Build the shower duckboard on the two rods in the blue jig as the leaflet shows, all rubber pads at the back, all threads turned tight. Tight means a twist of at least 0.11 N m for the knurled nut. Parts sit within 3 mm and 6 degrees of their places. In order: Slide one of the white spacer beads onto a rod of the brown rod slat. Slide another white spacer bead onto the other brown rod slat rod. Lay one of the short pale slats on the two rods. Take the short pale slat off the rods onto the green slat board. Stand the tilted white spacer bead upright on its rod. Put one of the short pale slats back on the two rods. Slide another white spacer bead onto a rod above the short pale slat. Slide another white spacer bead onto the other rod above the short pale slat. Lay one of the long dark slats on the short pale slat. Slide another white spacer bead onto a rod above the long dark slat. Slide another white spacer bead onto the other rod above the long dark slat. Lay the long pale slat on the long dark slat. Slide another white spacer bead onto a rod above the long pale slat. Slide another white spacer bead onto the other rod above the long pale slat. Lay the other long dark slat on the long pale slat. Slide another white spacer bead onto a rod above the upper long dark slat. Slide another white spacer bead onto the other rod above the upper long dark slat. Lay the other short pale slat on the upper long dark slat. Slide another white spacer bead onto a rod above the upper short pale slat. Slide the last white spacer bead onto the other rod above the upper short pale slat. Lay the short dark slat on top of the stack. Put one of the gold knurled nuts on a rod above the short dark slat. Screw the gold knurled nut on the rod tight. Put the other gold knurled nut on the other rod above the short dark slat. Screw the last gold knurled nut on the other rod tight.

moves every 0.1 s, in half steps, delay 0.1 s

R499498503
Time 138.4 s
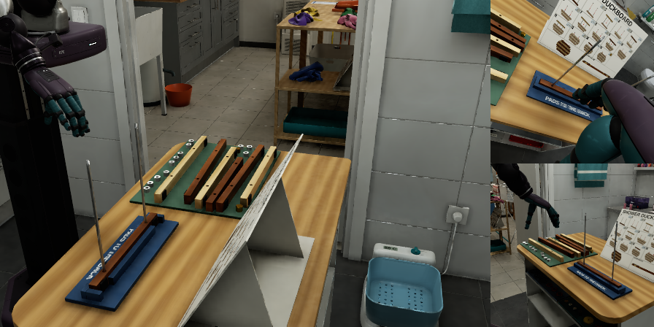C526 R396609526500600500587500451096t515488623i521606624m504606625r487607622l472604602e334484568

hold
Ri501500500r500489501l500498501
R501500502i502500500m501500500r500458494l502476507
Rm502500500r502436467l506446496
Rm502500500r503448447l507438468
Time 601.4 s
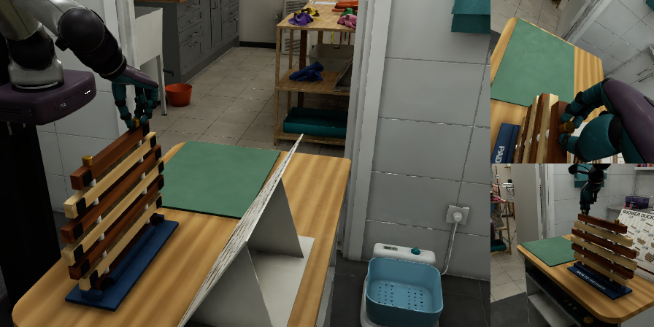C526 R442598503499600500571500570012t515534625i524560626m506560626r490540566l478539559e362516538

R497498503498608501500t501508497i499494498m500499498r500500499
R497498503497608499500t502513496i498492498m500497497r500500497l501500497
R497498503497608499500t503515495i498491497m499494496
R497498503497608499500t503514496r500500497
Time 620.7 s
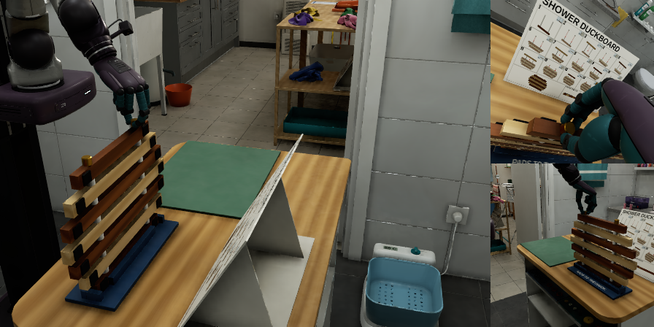C526 R441598504500600501577501436008t514534624i524558626m506558625r490543556l478541551e372497575

R501500504498564501500
R501500504498562501500e554504554
R501500504501566502500
R499500503501574502500
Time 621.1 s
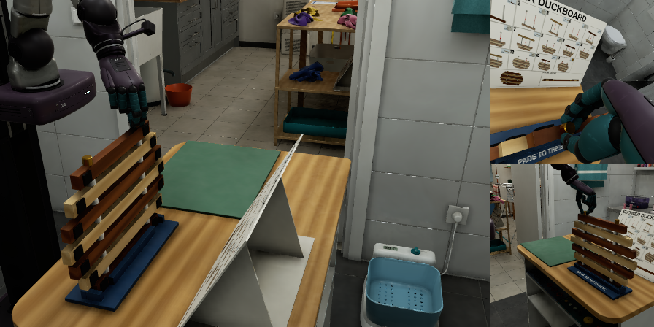C526 R442598504501600501540501408008t513534624i524558626m506558625r489543556l478541551e381498585

R499500503499582503500
R500498504497592503500
R501498504497600503500t505513496
R501498502499606503500
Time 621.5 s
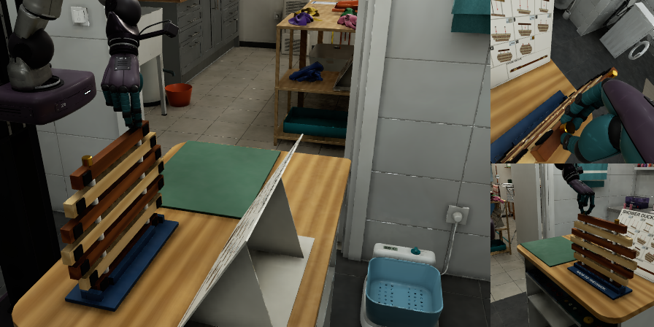C526 R442598504501600500491501400008t514535624i524558626m506558625r489543556l478541551e397504596

R501498502501608502500
R501498502501608504500
R501498502501608504500
R501498502501600504500
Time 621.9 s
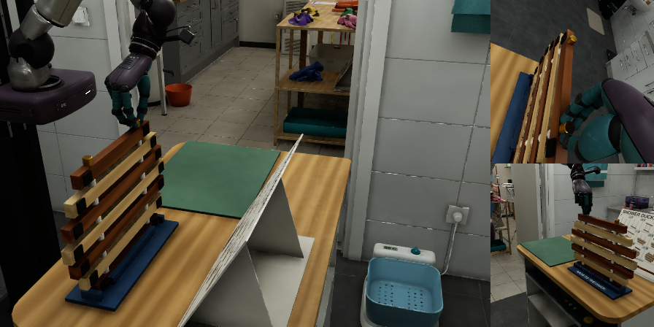C526 R442598504501600500430501428009t514534624i524558626m506558625r489543556l478541551e414516597

R501498502501590502500
R501498502503572501500
R499498503503554501500
R499498503503532501500
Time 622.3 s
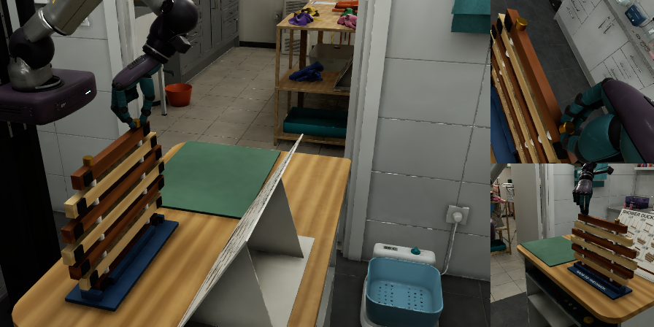C526 R443598504500600500405500469009t515534624i524558626m506558625r489543556l478541551e423526589

hold
hold
hold
R499498503500500500500i498489496
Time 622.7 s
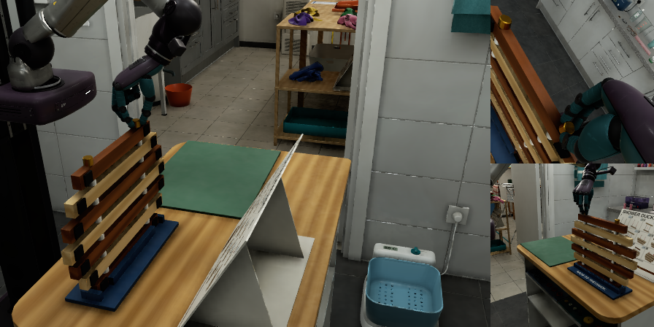C526 R443598504500600500403500476008t515534624i524558626m506558625r489543556l478541551e424527588

Rt503511496i498491496m500496498
Rt501505499i499496499m500498500
Rt500499500i500501500m500501500
Rt500497500i500503500m500503500
Rt500495500i500504500m500505500
Rt500491500i499511499m500510500r500499504l500500502
Rt500494500m500510500r500499503l500499503
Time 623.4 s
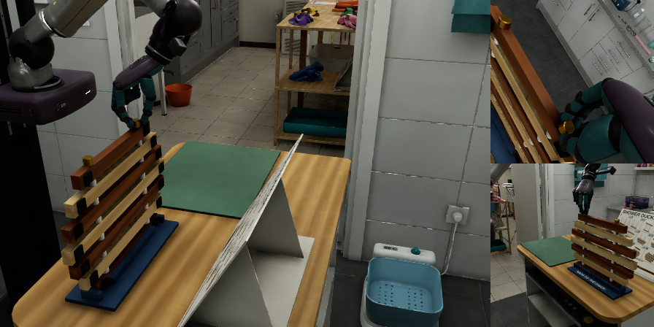C526 R443598504500600500403500475020t515529624i524564626m506564625r489542556l478541551e424527588

Ri499506499m500505500r500498507l501497504
Ri499500500r500499504l501498505
R496490500500488500500i500498500l500500503
R496478500500470500500r500500502l501500503
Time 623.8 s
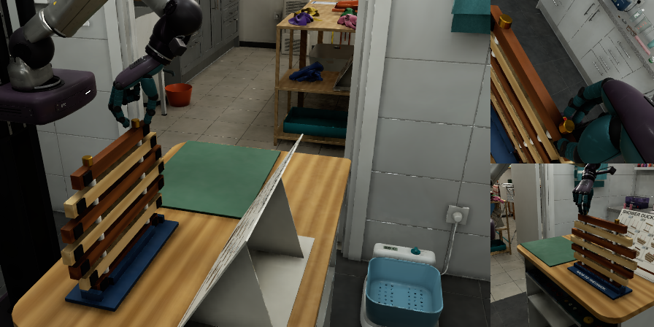C526 R443598504500600500404500473028t515526624i523569625m506569625r490541562l478539557e424527588

R496476501499438498500r500500502
R496486501499408498500l501499502
R496494501500388500500r500500502
R496498501500378500500l500500501
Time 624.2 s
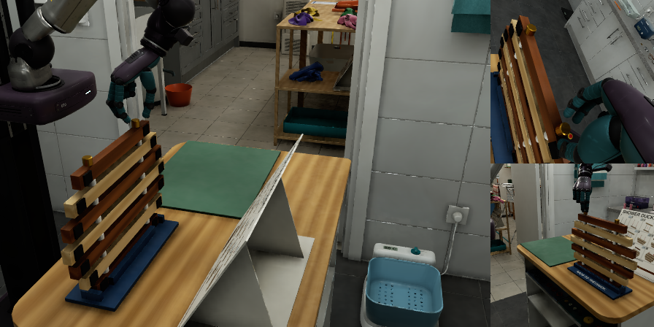C526 R442595504500600500428501431028t515526624i524569625m506569625r490541564l479539559e414516596

R496500500500376500500r500500502
R496502501500376500500
R496500501497382499500
R496500501499388498500
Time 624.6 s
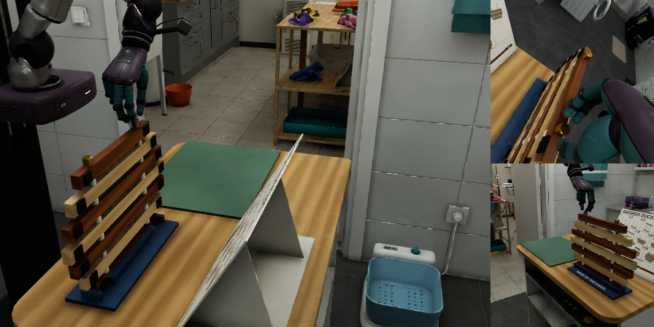C526 R442595504500600501487501401028t515526624i524569625m506569625r490540566l479539560e395503596

R496498500499400498500
R497498497499414498500
R497496497499426498500
R497496499499432498500
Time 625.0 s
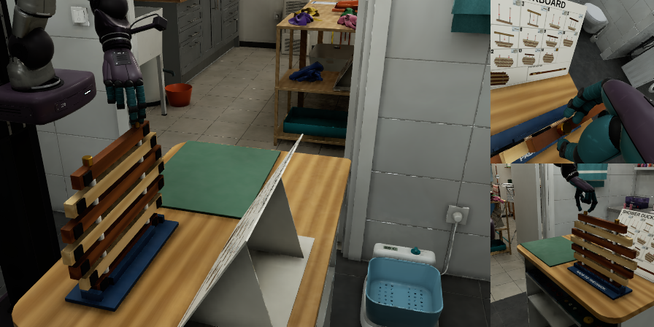C526 R442595504499600501546501411028t515526624i524569625m506569625r490540566l479539560e379497585

R497496499499432498500
R497498499499430498500
R497496497501428497500
R497496497501422497500
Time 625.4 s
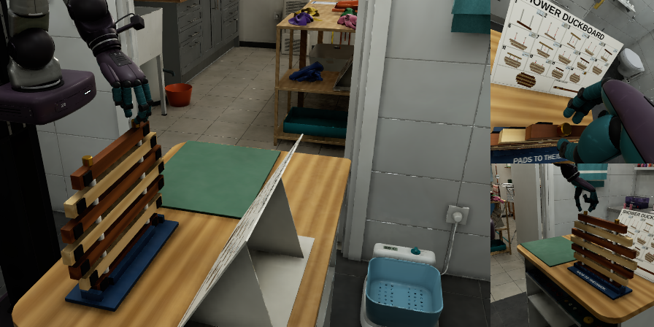C526 R442595504498600500583501444028t515526624i524569625m506569625r490540566l479539560e370497575

R499496498501406497500
R501498497501392497500
R501498497503382497500
R499498498503378497500
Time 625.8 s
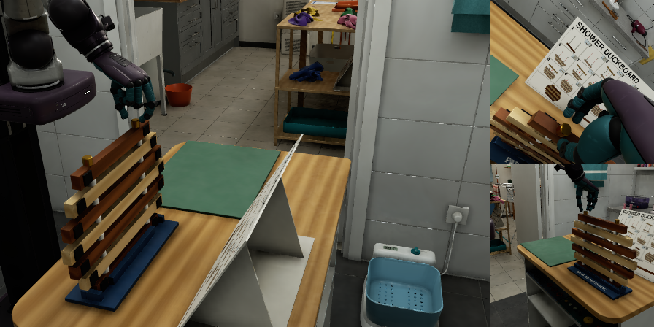C526 R442595504498600499600502494028t515526624i524569625m506569625r490540566l479539560e367502561

R497498499503376497500
R497500499504376499500
R499500498503376501500
R499502498503386501500
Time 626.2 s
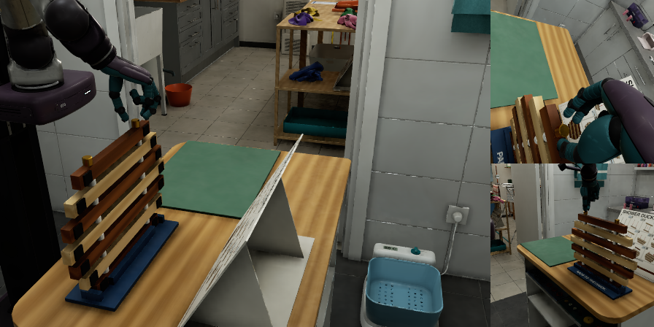C526 R442595503500600499575501566028t515526624i524569625m506569625r490540566l479539560e371513543

R498506501503410501500
R496512501503440501500
R496516501501468502500
R497516503
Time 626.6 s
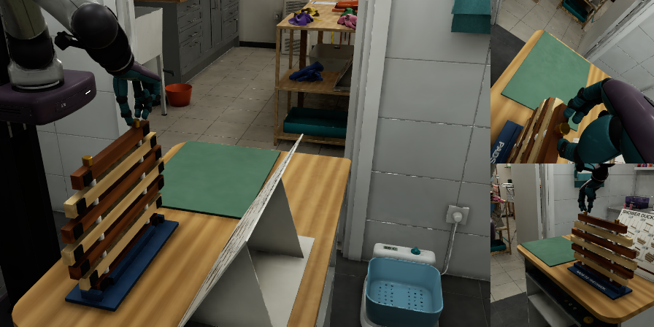C526 R442597503500600500531500595028t515526624i524569625m506569625r490540566l479539560e377522535

hold
hold
hold
Rt500504500i500495500m500495500
hold
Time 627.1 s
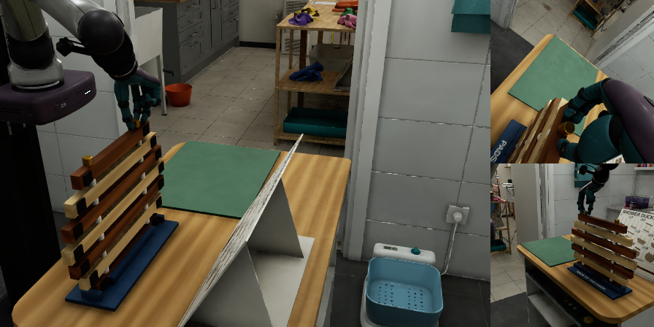C526 R442598503500600500529500596028t515526624i524569625m506569625r490540566l479539560e378522535

Ri500495500m500495500
Rt500503500i500495500m500495500
Rt500503500i500495500m500495500
Rt500503500i500495500m500495500
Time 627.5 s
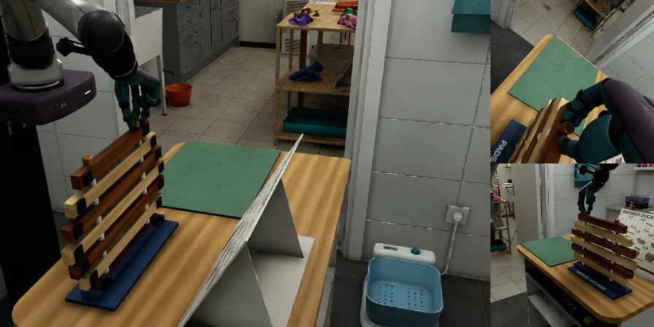C526 R442598503499600500529500596017t515530624i524562626m506562625r490540566l479539560e378522535

Rt500503501i500495500m500495500
Rt500503501i500499500m500500499
Rt500501499i499497499m500498499
Rt501507497i499495498m500496498r500500498l500500499
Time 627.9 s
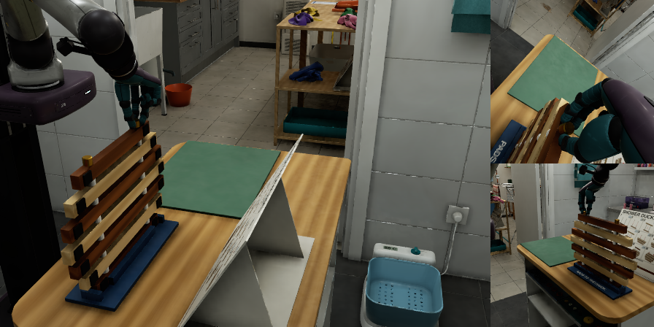C526 R442598503499600500529500596012t515532625i524560626m506560626r490540566l479539560e378522535

R498500501t501512495i498492497m500493497r500500497l501500497
Rt501513496i499492497m499492497
R498498501500504500500i498492497r500500497l501501497
R498498501500516500500r500500497l501501497
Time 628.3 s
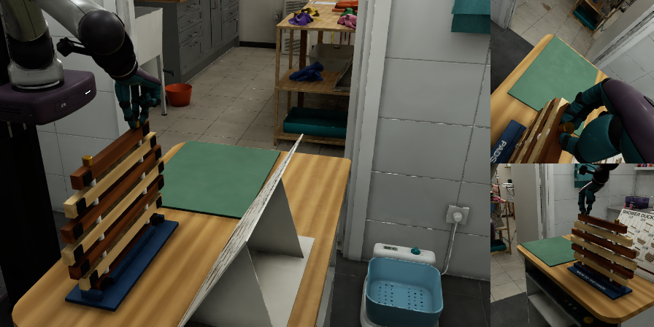C526 R442598503499600500529500596010t515534624i524559625m506558625r490540563l479539557e378522535

R498498501499532498500
R496498501499554498500i499491497m500496498r500500497l500500498
R496498501500572500500t502512496l500500498
R496498501500590500500
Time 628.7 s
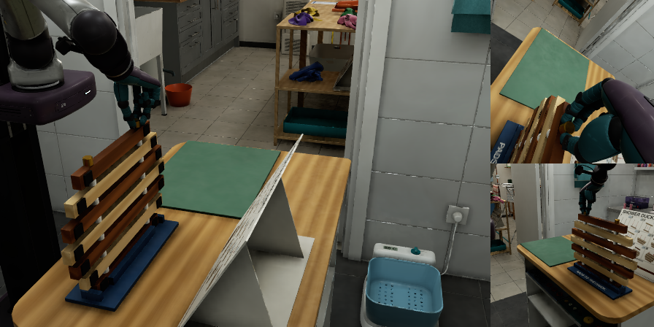C526 R442598503500600500551500586009t514534624i524558625m505557625r490540560l479540554e373517539

R497498503500600500500m500495498r500501497l500501498
R497498503499606498500
R497498503497608499500
R497498503498608501500
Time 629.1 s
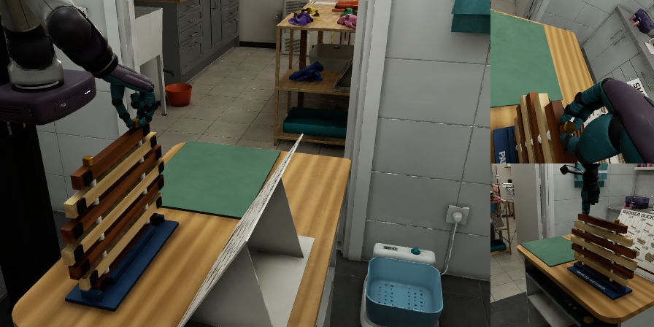C526 R442598503500600500595500532008t513534623i525558625m506557625r490541557l478541552e367507551

R497498503498608501500t504511497i498493498r500501499l500501499
R497498503500608500500
R497498503497604499500t504512497
R498500505497592499500t504512496r500501499
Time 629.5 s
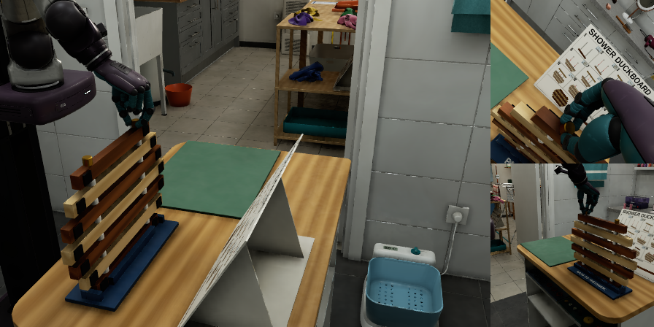C526 R442598503499600501594501465008t514534624i525558625m506557625r490542556l478542551e368499567

R500500504498578501500
R500500504498570501500i498492497
R501500504498564501500
R500500504498564501500
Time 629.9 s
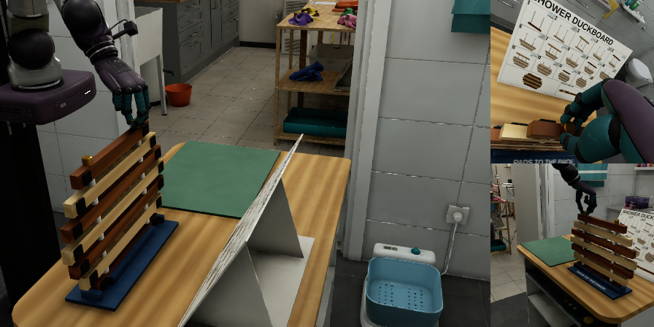C526 R441598504500600500571500430008t514534623i525558625m505557625r490543556l478542551e375497579

R499500503501562502500e560508557
R500500504501568502500
R501500502501576502500
R501498504499584503500
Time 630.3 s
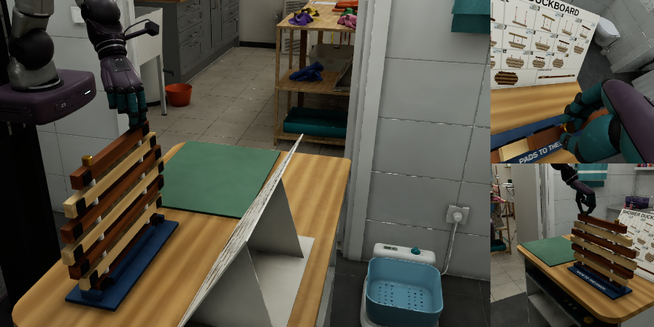C526 R442598504501600501537501407008t514534623i525558625m505557625r490543556l478542551e386499590

R501498504498594505500
R501498502498602505500
R501498502499608503500e605568531
R501498502499608503500
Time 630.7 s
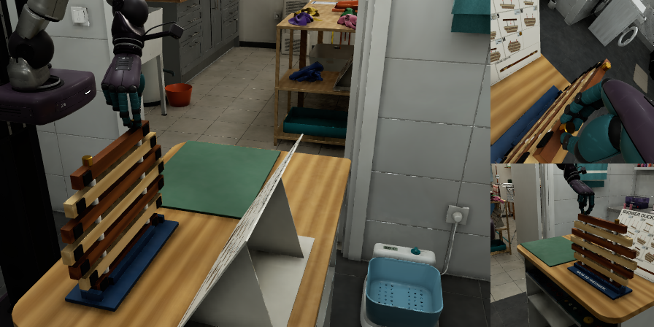C526 R442598504501600500478500402008t514534623i525558625m505557625r490543556l478542551e405509600

R501498502501608502500
R501498502501606504500
R501498502503598503500t505512497i497491497
R501498502503586501500
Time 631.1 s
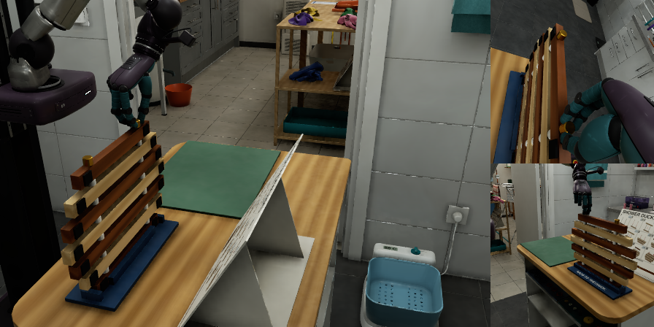C526 R442598504501600499422500438008t514534623i525558625m505557625r490543556l478542551e420522596

R499498503503566501500
R499498503501546502500
R499498503501526502500t503507498i498492497m501497499
Rt502507498
